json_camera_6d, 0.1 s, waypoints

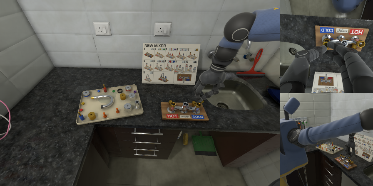R 348 21 666, 1 72 70, -100 -3 4, 0, tips 0 -10 176, 15 11 179, -15 6 177. Base. Head -6 44. Camera 619, 0 -72 -70
{"arm": {"position": [0.348, 0.021, 0.666], "rotation": [-0.049, 0.695, -0.717, -0.999, -0.030, 0.039], "gripper": 0.000, "thumb": [0.000, -0.010, 0.176], "index": [0.015, 0.011, 0.179], "middle": [-0.015, 0.006, 0.177]}, "base": [0.000, 0.000, 0.000], "head": [-0.102, 0.766]}

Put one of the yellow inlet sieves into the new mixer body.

{"arm": {"position": [0.348, 0.021, 0.666], "rotation": [-0.049, 0.695, -0.717, -0.999, -0.031, 0.039], "gripper": 0.000, "thumb": [0.000, -0.006, 0.175], "index": [0.015, 0.006, 0.177], "middle": [-0.015, 0.005, 0.176]}, "base": [0.000, 0.000, -0.001], "head": [-0.084, 0.768]}
